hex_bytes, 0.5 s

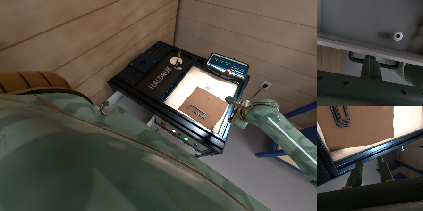R 380 496 224, 24 91 35, 53 -42 74, 33. L -315 664 256, 10 98 16, 82 1 -57, 0. Base. Head 34 60. Camera 1518, 0 87 50, 100 0 0

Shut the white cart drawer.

800800800800800800B36B348108B481592B800FFF800800800800800
